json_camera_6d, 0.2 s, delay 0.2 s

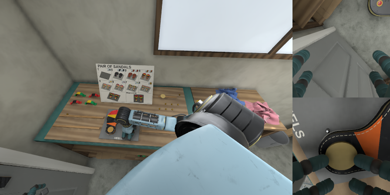R -97 228 693, 8 63 77, 32 -75 58, 29, tips 19 -22 108, 19 23 109, -19 18 107, -19 -18 107. L -428 432 429, -12 51 85, 66 68 -31, 92, tips 18 54 131, 19 -54 131, -19 -55 131, -19 54 131. Base. Head -42 52. Camera 1567, 0 -62 -78
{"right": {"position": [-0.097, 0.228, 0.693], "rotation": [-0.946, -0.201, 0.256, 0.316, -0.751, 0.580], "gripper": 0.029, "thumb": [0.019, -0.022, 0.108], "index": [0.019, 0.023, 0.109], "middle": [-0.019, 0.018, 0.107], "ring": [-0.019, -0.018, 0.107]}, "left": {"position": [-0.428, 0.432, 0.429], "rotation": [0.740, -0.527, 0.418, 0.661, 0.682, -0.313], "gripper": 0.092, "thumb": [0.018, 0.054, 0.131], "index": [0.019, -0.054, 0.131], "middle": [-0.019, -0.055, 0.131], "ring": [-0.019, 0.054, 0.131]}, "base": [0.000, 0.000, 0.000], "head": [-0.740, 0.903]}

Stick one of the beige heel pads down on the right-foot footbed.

{"right": {"position": [-0.096, 0.225, 0.691], "rotation": [-0.945, -0.195, 0.263, 0.316, -0.751, 0.579], "gripper": 0.014, "thumb": [0.019, -0.019, 0.107], "index": [0.019, 0.018, 0.107], "middle": [-0.019, 0.018, 0.107], "ring": [-0.019, -0.018, 0.107]}, "left": {"position": [-0.428, 0.431, 0.430], "rotation": [0.740, -0.525, 0.419, 0.661, 0.682, -0.314], "gripper": 0.092, "thumb": [0.018, 0.054, 0.131], "index": [0.019, -0.055, 0.131], "middle": [-0.019, -0.054, 0.131], "ring": [-0.019, 0.054, 0.131]}, "base": [0.000, 0.000, 0.000], "head": [-0.739, 0.903]}
